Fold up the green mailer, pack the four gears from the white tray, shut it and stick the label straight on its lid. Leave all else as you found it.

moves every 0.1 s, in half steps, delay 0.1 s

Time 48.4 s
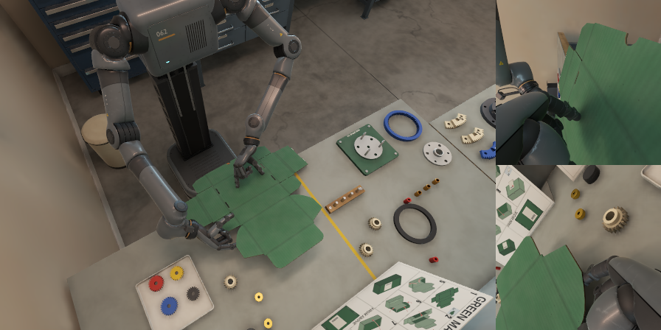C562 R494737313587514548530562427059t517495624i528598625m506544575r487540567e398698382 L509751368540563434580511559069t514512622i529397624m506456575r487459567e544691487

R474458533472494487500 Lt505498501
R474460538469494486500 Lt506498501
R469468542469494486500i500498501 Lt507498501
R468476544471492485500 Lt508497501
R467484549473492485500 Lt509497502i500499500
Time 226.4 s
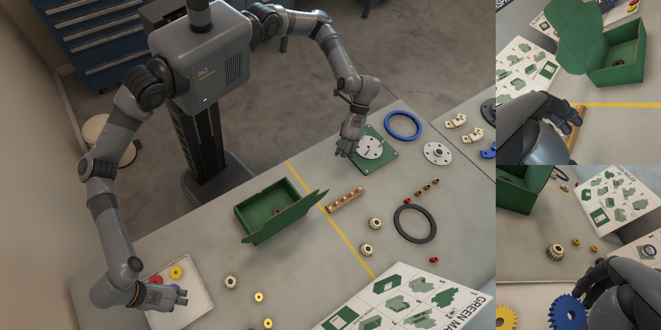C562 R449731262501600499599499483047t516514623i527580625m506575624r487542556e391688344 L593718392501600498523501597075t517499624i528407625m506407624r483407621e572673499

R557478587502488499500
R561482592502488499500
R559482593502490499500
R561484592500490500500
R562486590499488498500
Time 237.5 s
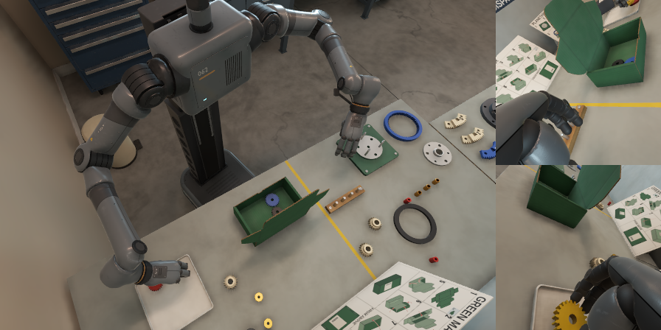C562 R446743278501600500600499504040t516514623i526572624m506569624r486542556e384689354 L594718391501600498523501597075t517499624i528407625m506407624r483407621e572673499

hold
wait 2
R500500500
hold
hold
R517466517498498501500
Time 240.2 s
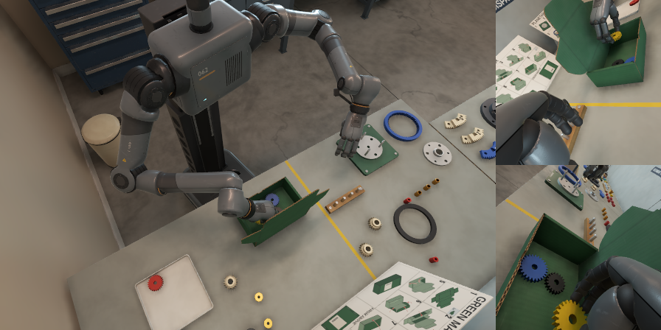C562 R519738324503599491598499522040t516514623i526572624m506569624r486542556e409701346 L594718392501600498523501597075t517499624i528407625m506407624r483407621e572673499

R503558503
R500548500
R500536500t500513498i500494499m500494498
R500520500t500504500i500498500m500498500
R500506500498500501500t500499500i500501500m500501500
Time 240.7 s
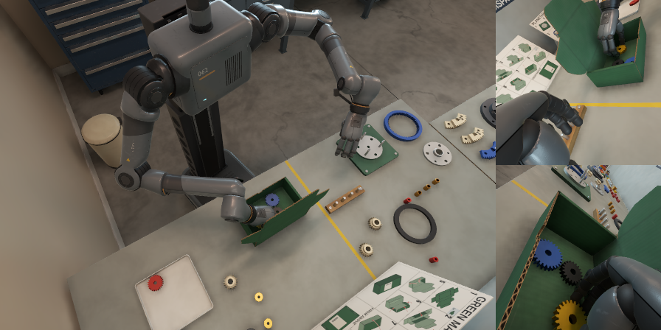C562 R520751324504599491598499521040t516514623i526572624m506569624r486542556e411704349 L594718391501600498523501597075t517499624i528407625m506407624r483407621e572673499

Rt500499500i500501500m500501500
Rt500499500i500502500m500502500
Rt500498500i500502500m500502500
Rt501495500i501507500m500507500r500499502
Rt501493500i501511500m500514500r500499505
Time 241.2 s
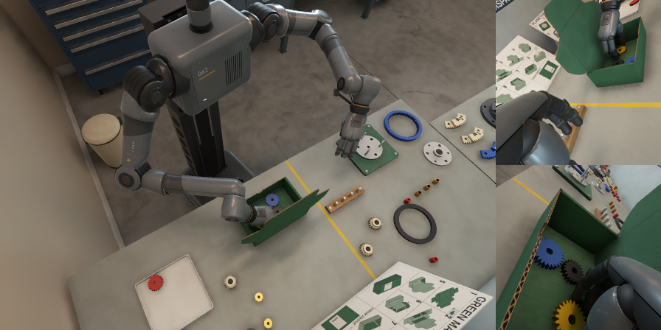C562 R520752324503599490598499522046t516511624i526575625m506572625r486542556e411704349 L594718391501600498523501597075t517499624i528407625m506407624r483407621e572673499

Rt500496500r500500506
Rt500501500r500499506
Rt500502500r500499505
Rr500499504
R498496501
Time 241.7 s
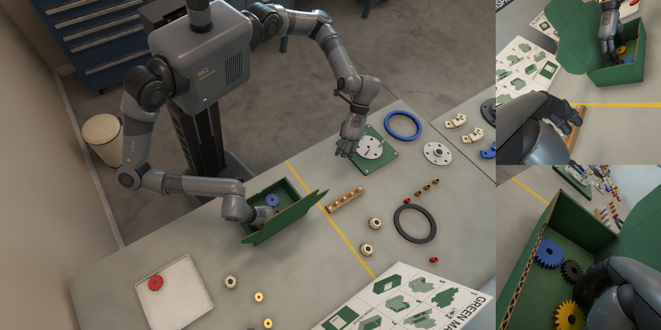C562 R520751324503599490598499522061t517508624i527585625m506585625r487540565e411704349 L594718391501600498523501597075t517499624i528407625m506407624r483407621e572673499

R497468499
R497436497
R494420496
R487418494502498499500m500501500
R470424490503498501500e481480484
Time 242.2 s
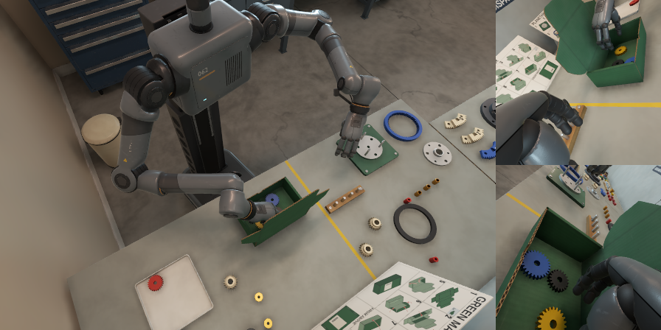C562 R519738323504599490598499522061t517508624i527585625m506585625r487540566e410702346 L594718391501600498523501597075t517499624i528407625m506407624r483407621e572673499

R454434486503496501500t500498500i500503500m500503500e470478490
R435452480504496500500
R418468476503496501500t500498500
R408484471503496501500t500496500i500503500m500503500
R403494464503496501500t500497500
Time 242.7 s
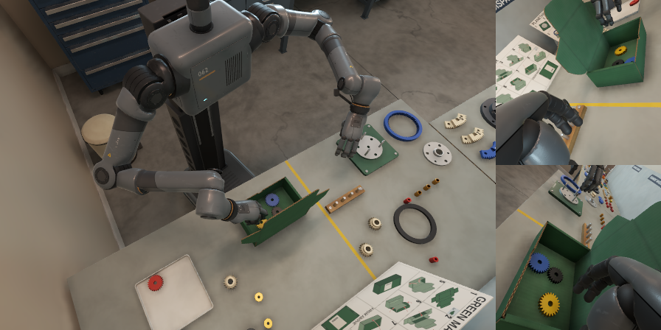C562 R502724319504600492597499525065t517506624i527588625m506588625r487540566e399695345 L594718391500600498523502597075t517499624i528407625m506407624r483407621e572673499

R404500457505496502500t500497500m500503500e444476528
R408504450i500501500
R411506442503496503500
R414506437
R415508436503496501500
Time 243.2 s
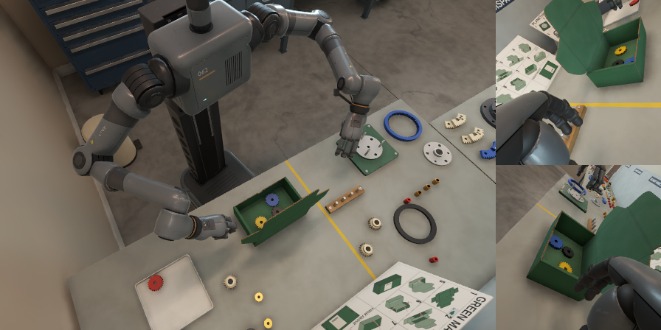C562 R477725306503600494596499529071t517503624i528590625m506591625r487540566e385688352 L594718392500600498523502597075t517499624i528407625m506407624r483407621e572673499

R415508436503496501500
R415508434503496501500
R415508434503496503500
R417508435503496503500
R417508435
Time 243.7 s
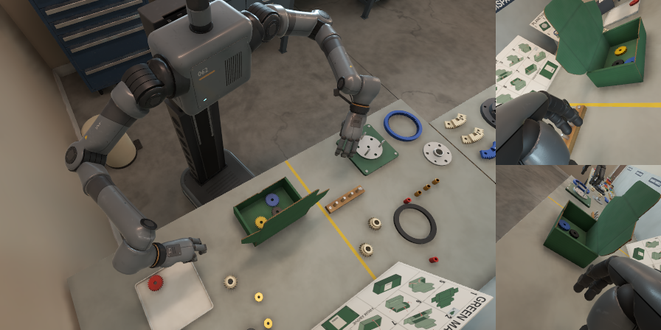C562 R454727289503600497595499532071t517503624i528590625m506591625r487540566e381684352 L593718392501600498523502597075t517499624i528407625m506407624r483407621e572673499

R421512438501496502500
R425518445503496501500
R435526452503496501500
R444540461501496504500
R456552470501496504500
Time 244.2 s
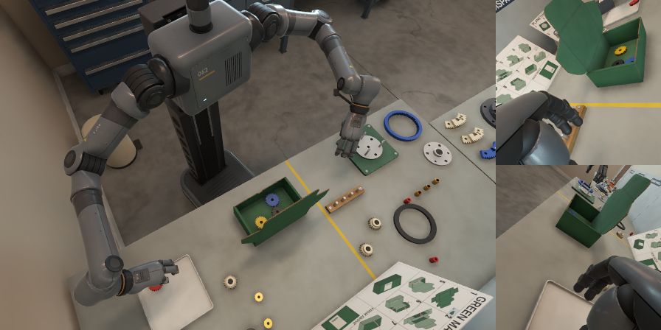C562 R435732274502600499593498535071t517503624i528590625m506591625r487540566e384682346 L593718391501600498523501597075t517499624i528407625m506407624r483407621e572673499

R465556477
R480536488501498502500
R494512496
R500500500
hold
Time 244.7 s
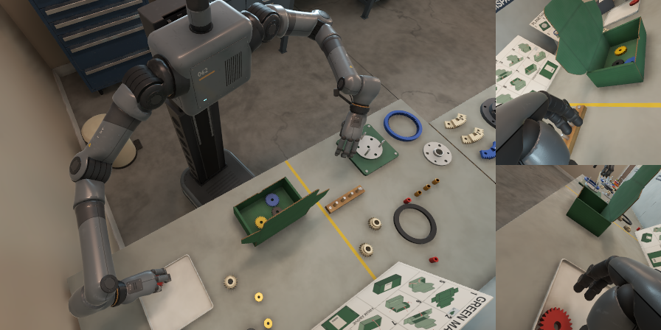C562 R429741270501600501593499537071t517503624i528590625m506591625r487540566e389683342 L593718391501600498523501597075t517499624i528407625m506407624r483407621e572673499

R501502502
R503518501
R504536500
R504542500
R503538501
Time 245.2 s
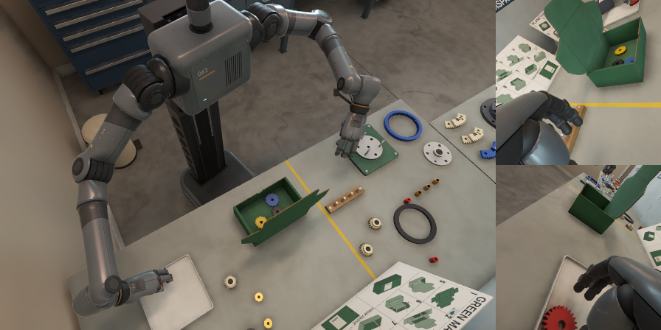C562 R429746270501600500593499537071t517503624i528590625m506591625r487540566e390684342 L593718391501600498523501597075t517499624i528407625m506407624r483407621e572673499

R503532501
R501526502
R501514502
hold
R498506501
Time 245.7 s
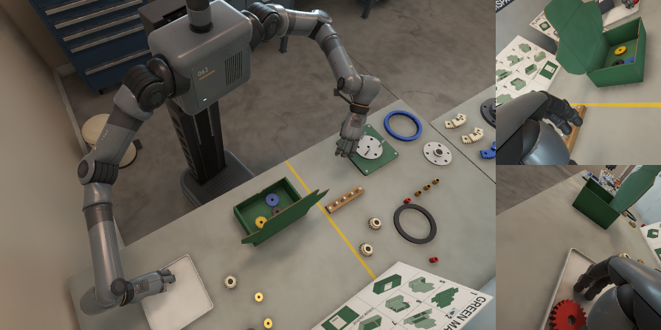C562 R430752270501600500593499537071t517502624i528590625m506591624r487540566e392686341 L594718392501600498523502597075t517499624i528407625m506407624r483407621e572673499

Rt500503500i500497500m500497500
Rt500505500i500495500m500495500
hold
Rt500505500i500495500m500495500
Rt500505500i500495500m500495500
Rt500505500i500495500m500495500
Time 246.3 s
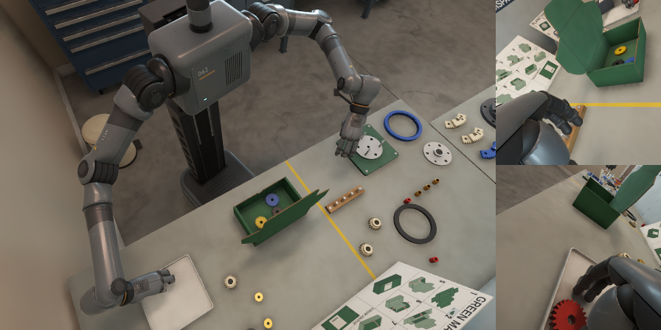C562 R430752270501600500593499537064t516505623i527585625m506587624r487540566e392686341 L594718392501600498523502597075t517499624i528407625m506407624r483407621e572673499

Rt500506500i500495500m500495500
Ri500495500m500495500
Rt500506500i500495500m500495500
Ri500495500m500495500
Rt501506500i500495500m500496500
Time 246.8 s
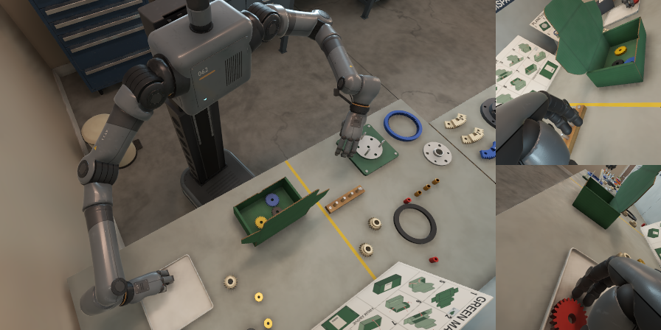C562 R430752270501600500593499537053t516509623i527580625m506579624r487540566e392686341 L594718392501600498523502597075t517499624i528407625m506407624r483407621e572673499

Ri500495500m500495500
Rt501505500i500495500m500496500
Rt500501500i500498500m500496500
Ri500500499m500499500
Rt501507500i500497500m500499500
Rt501513499i500494499m500496499r500500497
Rt501518498i499492499m500493498
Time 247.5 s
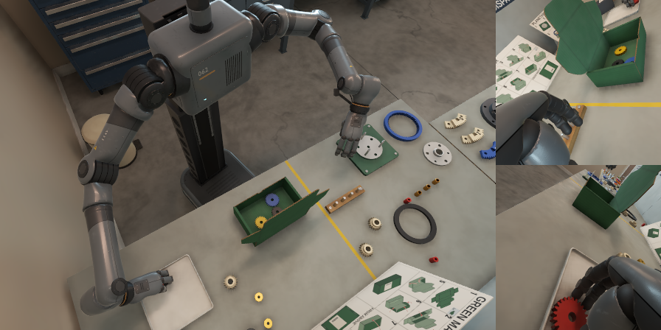C562 R430752270501600500593499537047t517512623i526578624m506574624r487540566e392686341 L594718392501600498523502597075t517499624i528407625m506407624r483407621e572673499

Ri499491499r500500497
Rt501517498i499490499m500493498r500500497
Rr500500497
Rr500500497
R500504500
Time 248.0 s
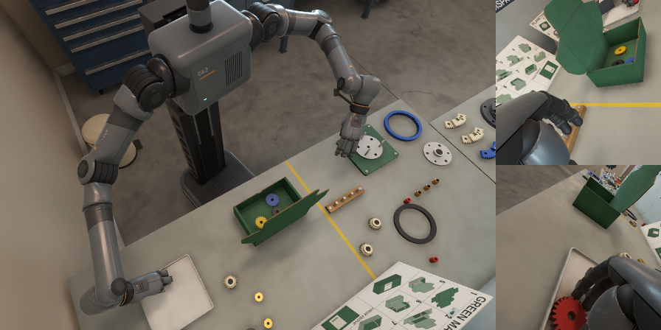C562 R430752270501600500593500537043t516514623i526577625m506572624r487540561e392686341 L594718392501600498523502597075t517499624i528407625m506407624r483407621e572673499

Rm500494499r500501497
R500502500
R501494502
R500480500r500501499
R500458500
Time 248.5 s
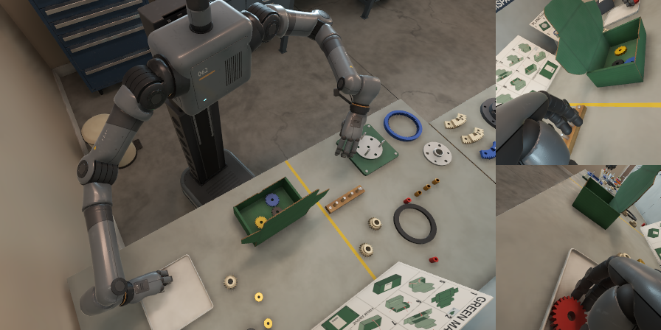C562 R430751270501600500593499537043t516515623i526577625m506572624r487541558e392686342 L594718391501600498523501597075t517499624i528407625m506407624r483407621e572673499

R500446500
R498462501
hold
R500500500
hold
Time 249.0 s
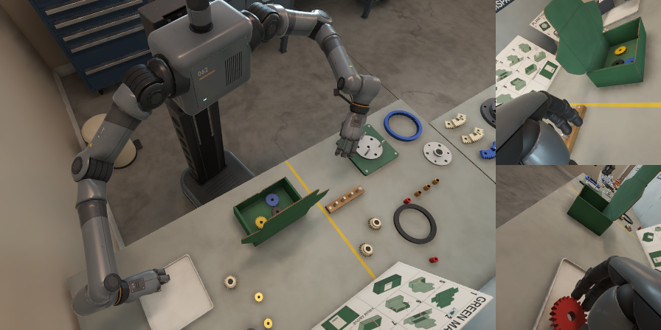C562 R429743270501600500593499537043t516515623i526577625m506572624r487542557e389684342 L594718392501600498523502597075t517499624i528407625m506407624r483407621e572673499

hold
hold
R521464516500502500500
R542434531500504500500
R558434544500506500500
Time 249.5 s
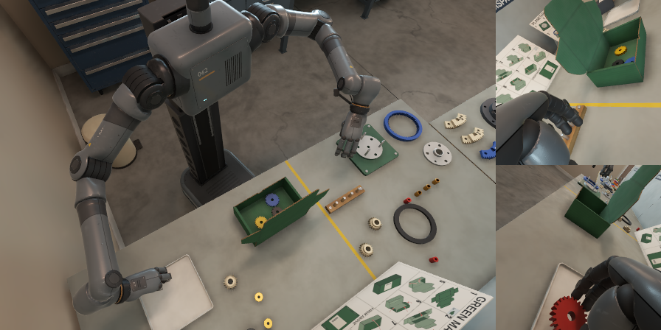C562 R433738272501600500593499536043t516515623i526577625m506572624r487542557e388683343 L593718391501600498523501597075t517499624i528407625m506407624r483407621e572673499

R568452553e477498524
R579470560502504499500e483504524
R584482562499506498500e491510521
R587488565499506498500
R590488566
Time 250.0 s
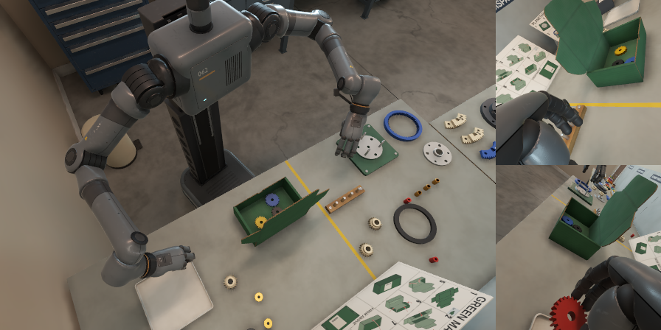C562 R452728287501600500595499532043t516515623i526577625m506572624r487542557e382683349 L594718391501600498523501597075t517499624i528407625m506407624r483407621e572673499

R589490569502504499500
R588490567502506499500
R587490565500506500500
R589490564499504498500
R588490567499504498500
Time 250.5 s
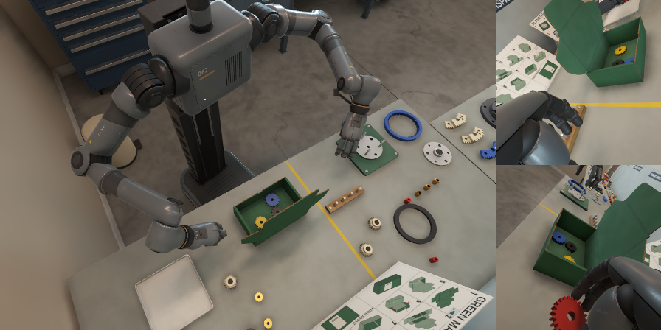C562 R476725305500600500596500528043t516515623i526577625m506572624r487542557e384687350 L594718391501600498523501597075t517499624i528407625m506407624r483407621e572673499

R587492570499504498500
R586498572500506500500t503517498r500501499
R584504573
R576512569499504498500
R569524561499504498500
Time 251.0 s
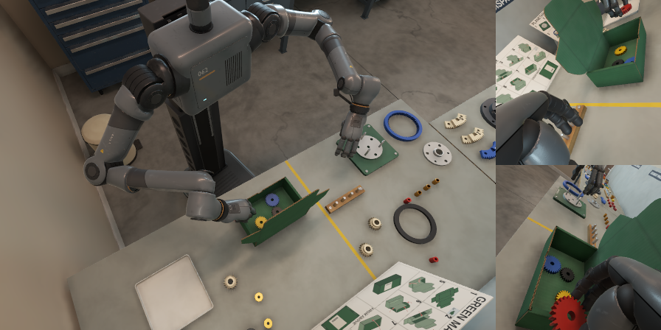C562 R499725324500600500597500524043t517515624i526577625m506572624r486543556e393692346 L594718392501600498523501597075t517499624i528407625m506407624r483407621e572673499

R556542551
R545556539
R530566523
R518570512
R509566507
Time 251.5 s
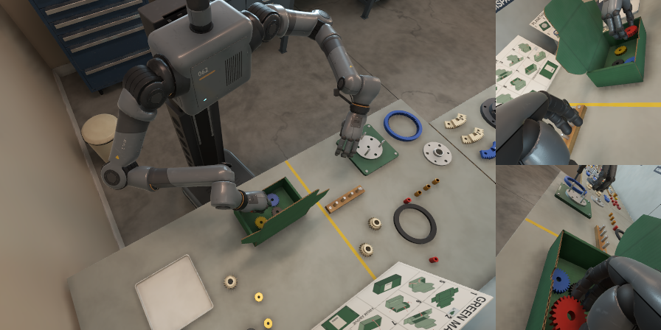C562 R512739334501600500598499522043t517515624i526577625m506572624r486543556e403700348 L594718392501600498523501597075t517499624i528407625m506407624r483407621e572673499

R504558505
R501548502t501516497
R498538501t500512499i499492499m500495499
R498520501t500504500i500497500m500498500e501508513
Rt500499500i500501500m500501500
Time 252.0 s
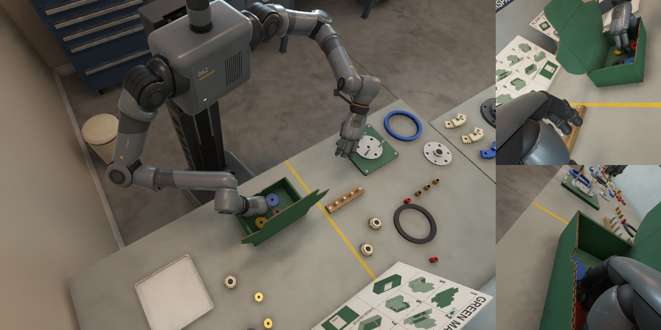C562 R513752335501600500598499522043t517514624i526577625m506572625r486543556e404703351 L594718391501600498523501597075t517499624i528407625m506407624r483407621e572673499

R499500498t501499500i500502500
Rt501499500i500502500m500502500
Rt500498500i500502500m500502500
Rt500495500i501506500m500508500r500499502
Rt500490500i501512500m500514500r500499505
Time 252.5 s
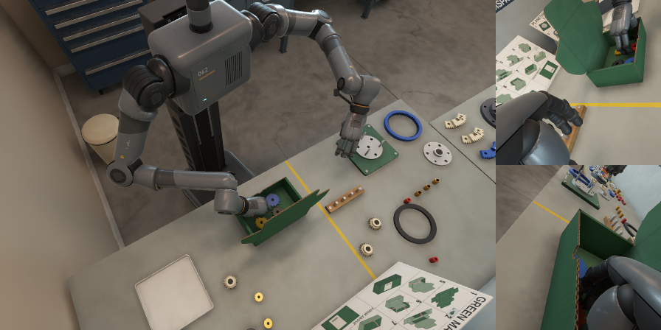C562 R513752335501600500598499522049t517512624i527580625m506575625r486543556e404703352 L594718391501600498523501597075t517499624i528407625m506407624r483407621e572673499

Rt500493500r500499505
Rt500497500i500504500m500509500r500499505
R500494500r500499505
R500468500m500501500r500499504
R499440498r500499503
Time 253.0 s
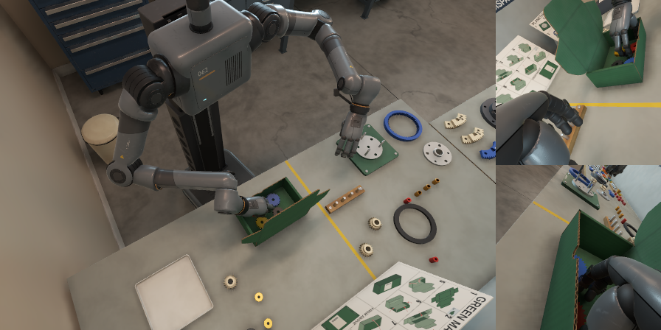C562 R513751335501600500598499522068t517504624i527589625m506590625r487541564e404703352 L594718391501600498523501597075t517499624i528407625m506407624r483407621e572673499

R499428496497500499500m500499500
R494430496495496498500
R490434495484490493500r500500501
R486440492475486490500
R480448488472484489500
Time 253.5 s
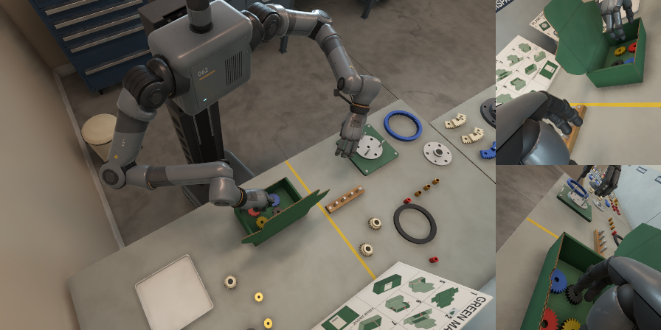C562 R511733334505600492596497527068t517505624i527589625m506589625r487540567e401699348 L594718391500600498523501597075t517499624i528407625m506407624r483407621e572673499

R476454483472482489500t499501500i500499500m500499500
R471462475472482489500t500503500m500498500r500500499
R466470468472482487500t500501500r500500499e451470512
R462476463472484487500t500502500e450470519
R459478460470484488500t500507500i500497500m500496500r500500498
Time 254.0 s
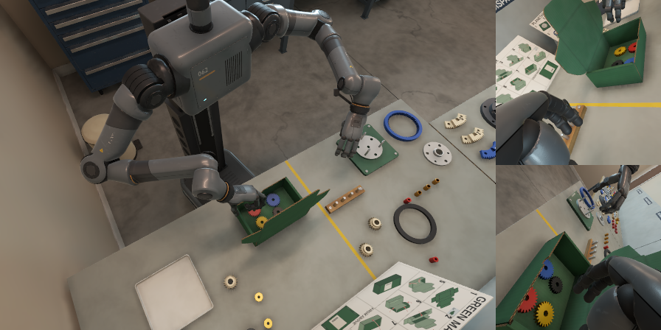C562 R504722326519593468590497543065t517506624i527588625m506587625r487540566e391691348 L594718391500600498523501597075t517499624i528407625m506407624r483407621e572673499

R459480460470482490500t499500500i500501500m500499500r500500501
R462482463473484491500t500505500i500498500m500497500r500500501
R477488474483490494500t500497500i500499500m500502500
hold
hold
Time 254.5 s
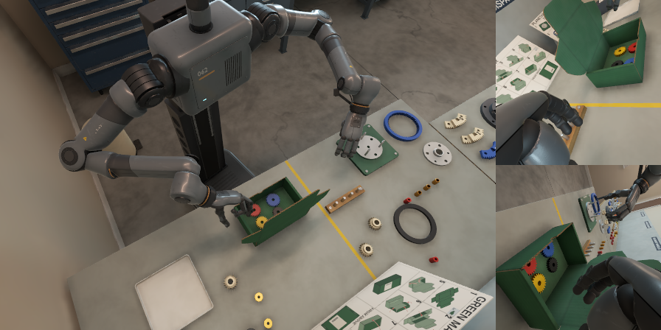C562 R496717317531582452584500554060t517509624i527586625m506585625r487540566e379682353 L593718391501600498523501597075t517499624i528407625m506407624r483407621e572673499

hold
hold
R498500501
R508506510507504502500t500499500i500501500
R525516525517512506500
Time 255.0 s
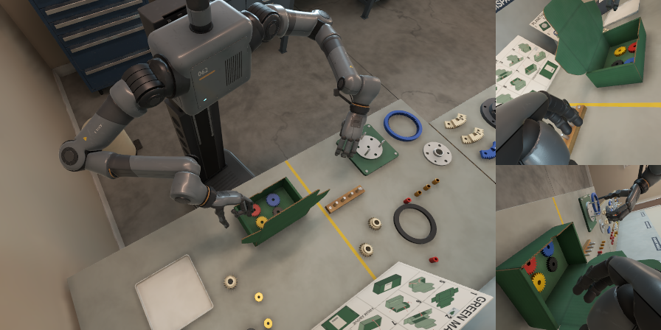C562 R496717318530582452584500554063t517507624i527586625m506587625r487540566e379682353 L593718391501600498523501597075t517499624i528407625m506407624r483407621e572673499

R538524537526516511500t500499500m500501500
R541528540530518512500
R538530539530518512500t500499500i500501500m500502500
R538530537530518512500m500501500
R534534532530516512500
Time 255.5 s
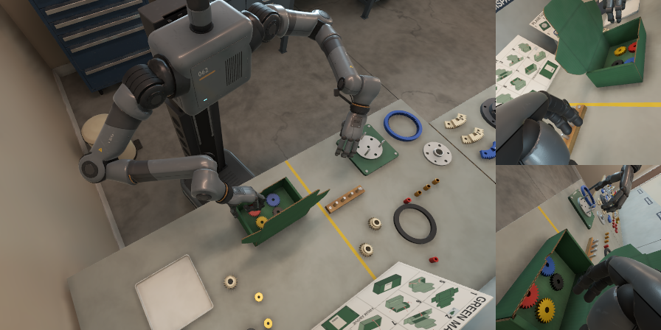C562 R505725328516594470592497540065t517506624i527587625m506588625r487540566e389691349 L594718391501600498523501597075t517499624i528407625m506407624r483407621e572673499

R529538525530516512500
R524542519530518510500e541532506
R520546514530518510500
R514552509523514510500
R508554503513508506500
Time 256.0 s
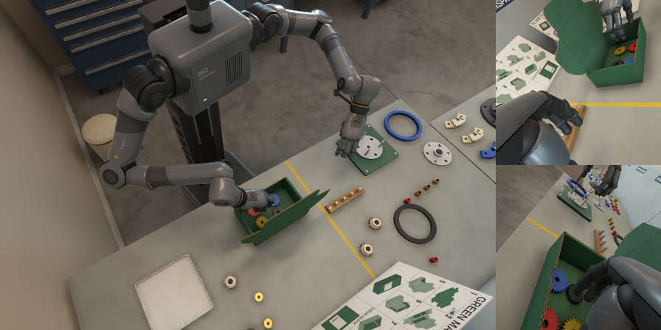C562 R512736334503600496597498524065t517506624i527588625m506588625r487540566e401699348 L594718391501600498523501597075t517499624i528407625m506407624r483407621e572673499

R503554503
R500550500
R500544500500500500500
R500538500
R500526500
